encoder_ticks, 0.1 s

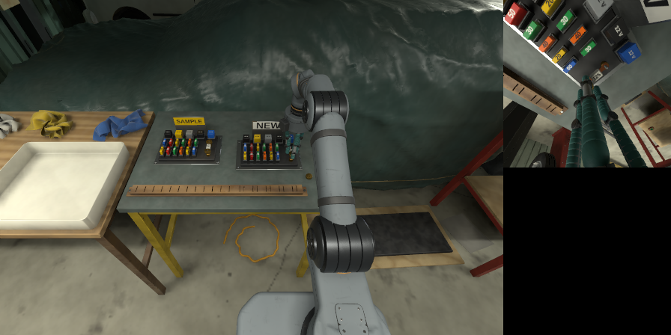R joints 1 -2 58 56 -22 79 -112, 702 5 69, -1 0 -100, 100 1 -1, 24. Torso joints 783. Base. Head 0 49. Camera 18 169 755, 66 0 -75, 0 -100 0
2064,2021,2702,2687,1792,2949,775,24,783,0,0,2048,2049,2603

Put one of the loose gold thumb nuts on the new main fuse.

2064,2021,2705,2694,1797,2936,780,18,783,0,0,2048,2049,2603
